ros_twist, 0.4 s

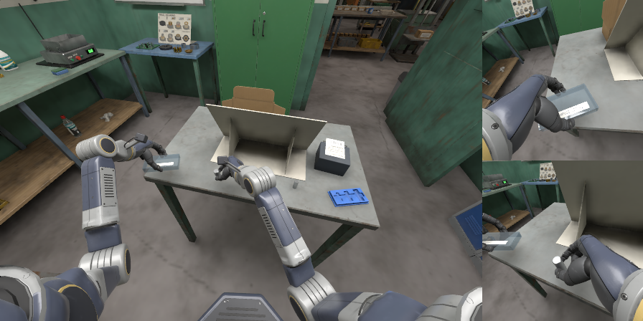R 526 101 78, 9 65 -75, 99 -10 4, 6, tips 15 32 124, 15 62 125, 6 44 63, -10 42 56, -22 42 51. L 580 335 81, 8 -36 -93, -98 -19 -1, 61, tips 15 -8 124, 24 -84 126, 6 -85 125, -10 -43 55, -22 -42 51. Base. Camera 113 4 594, 69 2 -73, 3 -100 0

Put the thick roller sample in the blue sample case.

right_twist: {linear: {x: -0.088, y: -0.014, z: 0.086}, angular: {x: -0.80, y: 0.21, z: -0.64}}
right_gripper: {position: 0.000}
right_thumb: {thumb_x: 0.000, thumb_y: 0.000, thumb_z: 0.000}
right_index: {index_x: 0.000, index_y: 0.000, index_z: 0.000}
right_middle: {middle_x: 0.000, middle_y: 0.003, middle_z: -0.003}
right_ring: {ring_x: 0.001, ring_y: 0.004, ring_z: -0.001}
right_little: {little_x: 0.000, little_y: 0.000, little_z: 0.000}
left_twist: {linear: {x: -0.199, y: 0.138, z: 0.103}, angular: {x: 0.00, y: 0.01, z: 0.42}}
left_gripper: {position: 0.047}
left_thumb: {thumb_x: 0.000, thumb_y: 0.000, thumb_z: 0.000}
left_index: {index_x: 0.000, index_y: 0.000, index_z: 0.000}
left_middle: {middle_x: 0.000, middle_y: 0.000, middle_z: 0.000}
left_ring: {ring_x: 0.000, ring_y: 0.000, ring_z: 0.000}
left_little: {little_x: 0.000, little_y: 0.000, little_z: 0.000}
cmd_vel: {linear: {x: 0.000, y: 0.000}, angular: {z: 0.000}}
